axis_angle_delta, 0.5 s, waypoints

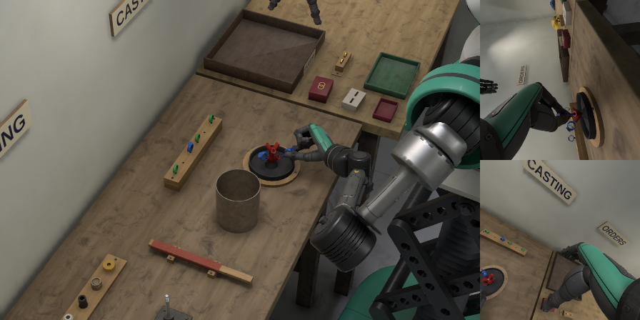R 494 -54 1167, 0 0 -100, 100 0 0, 96, tips 15 -12 123, 21 106 124, 4 106 125, -13 107 122, -28 104 102. L 412 81 875, 84 23 -49, -37 91 -20, 0, tips 14 -36 125, 17 -48 124, 6 -44 68, -10 -41 60, -21 -40 55. Camera -174 1348 2227, 35 -61 -71, -86 -51 2

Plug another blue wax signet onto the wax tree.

right position: 0.0 0.0 0.0
left position: 1.1 -0.2 -0.7; rotation: 0.51 -0.77 0.39 2.0; thumb: 0.1 -0.8 -0.2; index: 0.0 0.3 -0.2; middle: 0.0 0.0 -0.1; ring: 0.0 0.0 -0.1; little: 0.0 0.0 0.0
